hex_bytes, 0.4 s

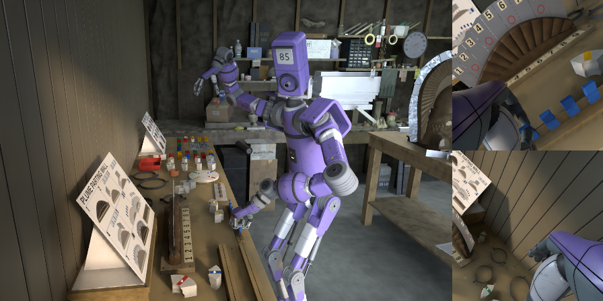R -96 197 1726, 0 100 -1, -90 -1 -43, 96, tips 15 -12 123, 21 106 124, 4 106 125, -13 107 122. L 60 700 1214, -9 100 -1, 99 9 14, 0, tips 17 -36 106, 19 -53 108, 6 -43 71, -10 -41 63. Base. Camera 737, 0 28 96, 100 -1 0

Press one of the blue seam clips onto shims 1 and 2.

800800800800800800000800800800800800800800800800800800800795708644800800800FEC8008008007FC8107FC8017FF7DB8008007DA800800800
